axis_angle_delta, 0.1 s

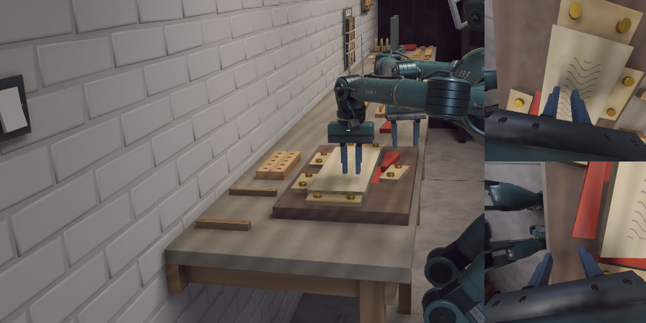R 278 4 70, -1 0 -100, 97 24 -1, 50. L 395 309 77, 0 0 -100, 100 0 0, 22. Base. Camera 186 1796 523, 31 -91 -27, -95 -30 -6

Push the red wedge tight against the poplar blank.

right position: 0.0 0.1 -1.2; rotation: 0.00 0.00 1.00 0.5
left position: 0.0 0.0 -0.4
